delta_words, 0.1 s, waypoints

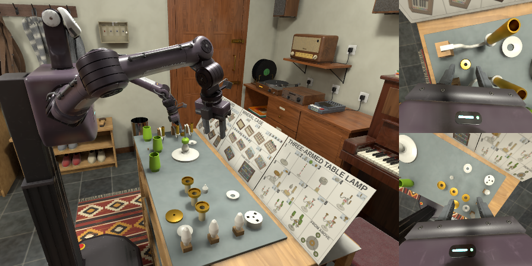R 58 344 771, 13 98 17, 80 0 -60, 54. L -120 654 1510, 34 94 3, 8 0 -100, 50. Base. Camera 714, 1 41 91, 100 -1 0

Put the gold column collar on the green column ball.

R right 1 down 1 away 1 L right 8 down 24 B500501500
